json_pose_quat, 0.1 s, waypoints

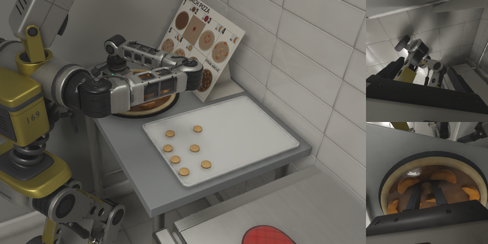R 319 -64 886, 0 0 -100, 12 99 0, 31. L 212 164 682, -6 -23 -97, 59 -79 16, 110. Base. Camera -603 -869 1722, 68 39 -62, 52 -85 4
{"right": {"position": [0.319, -0.064, 0.886], "rotation": [0.000, -0.063, -0.998, 0.000], "gripper": 0.031}, "left": {"position": [0.212, 0.164, 0.682], "rotation": [0.104, 0.945, 0.305, -0.063], "gripper": 0.110}, "base": [0.000, 0.000, 0.000]}

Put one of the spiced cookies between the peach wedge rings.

{"right": {"rotation": [0.000, -0.062, -0.998, -0.001], "gripper": 0.026}}
